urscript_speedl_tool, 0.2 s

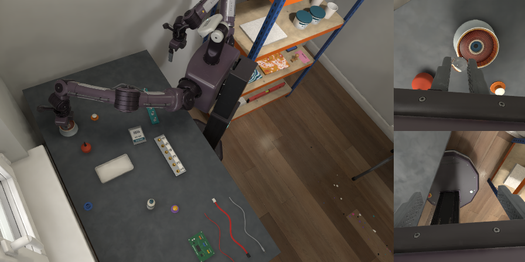R 117 1303 1196, 0 100 0, 48 0 88, 110. L -393 1382 724, -4 100 -1, -2 1 100, 23. Base. Camera 1489, 16 87 47, 98 -18 0

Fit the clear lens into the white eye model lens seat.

speedl(in_tool([0.000, 0.000, 0.000, 0.00, 0.00, 0.00]), a=5) # right
rq_move(0) # right
speedl(in_tool([0.044, 0.115, 0.030, -0.01, 0.03, 0.17]), a=5) # left
rq_move(207) # left
set_base([0.000, 0.000, 0.00])
